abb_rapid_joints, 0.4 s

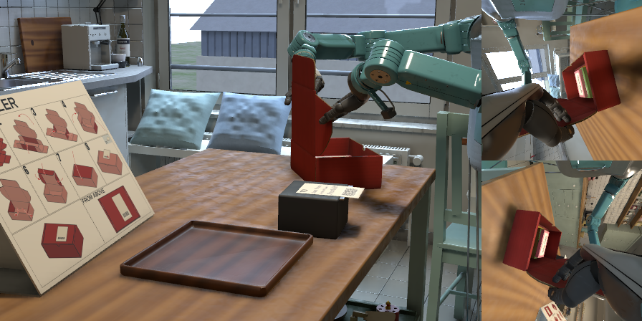R joints 87 43 -78 76 131 -53 -126, 621 -134 1021, 66 43 -61, -55 84 0, 17, tips 16 24 124, 21 48 124, 4 66 124. L joints 72 38 -50 74 112 -68 -121, 622 147 1021, 65 -44 -62, 56 83 -1, 13, tips 16 -28 123, 20 -48 124, 4 -63 124. Torso joints 286. Base. Camera 1079 1603 1253, -18 -96 -21, -98 18 0
T_ROB_R: MoveAbsJ [87.2,42.9,-77.9,76.2,131.1,-53.3,-126.2], vmax, fine, tool0;
T_ROB_R: g_MoveTo 17.3;
T_ROB_R: Set_thumb [15.8,24.5,123.6];
T_ROB_R: Set_index [20.5,47.6,124.2];
T_ROB_R: Set_middle [4.4,66.0,124.4];
T_ROB_L: MoveAbsJ [72.4,37.9,-50.2,74.0,112.0,-67.5,-120.6], vmax, fine, tool0;
T_ROB_L: g_MoveTo 12.8;
T_ROB_L: Set_thumb [15.7,-27.6,122.9];
T_ROB_L: Set_index [20.4,-47.8,124.4];
T_ROB_L: Set_middle [4.2,-63.1,123.6];
Set_torso [286.4];
Set_base [0.0,0.0,0.0];

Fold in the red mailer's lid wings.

T_ROB_R: MoveAbsJ [91.4,48.3,-86.5,92.4,117.0,-33.9,-101.7], vmax, fine, tool0;
T_ROB_R: g_MoveTo 0.0;
T_ROB_R: Set_thumb [15.5,41.3,120.0];
T_ROB_R: Set_index [19.1,33.5,118.4];
T_ROB_R: Set_middle [4.4,59.2,123.2];
T_ROB_L: MoveAbsJ [70.0,44.4,-54.2,91.1,99.7,-50.9,-98.6], vmax, fine, tool0;
T_ROB_L: g_MoveTo 0.0;
T_ROB_L: Set_thumb [15.6,-42.7,119.6];
T_ROB_L: Set_index [18.9,-33.7,118.2];
T_ROB_L: Set_middle [4.2,-57.2,122.7];
Set_base [0.0,0.1,0.0];
